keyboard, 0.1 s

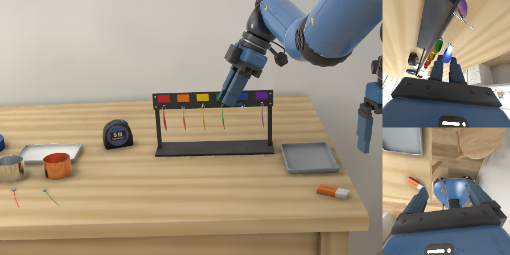R 367 444 1040, -4 100 2, 97 3 25, 94. L 61 392 1218, -48 87 -13, 27 0 -96, 19. Camera 537, -2 35 94, 100 5 0

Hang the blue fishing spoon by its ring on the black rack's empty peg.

L> f1 s2 q4 x2
